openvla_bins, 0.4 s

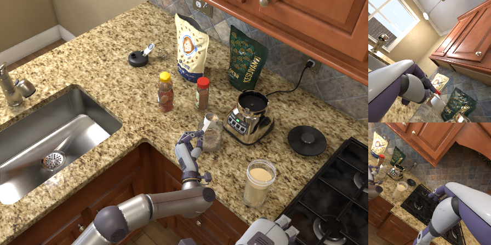R 146 255 735, 15 55 82, 66 -68 33, 106, tips 16 -12 136, 28 115 137, 5 116 138, -18 116 134. L 56 41 1289, 53 -62 58, 79 62 -5, 0, tips 9 -49 135, 22 -51 136, 6 -58 139, -11 -28 71. Camera 1176, 1 -65 -76

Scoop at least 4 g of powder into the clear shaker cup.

128 128 128 128 128 128 255 128 128 128 128 128 128 128 128 128 128 128 128 131 129 113 123 139 129 0 128 128 128 128 128 128 128 128 128 128 128 128
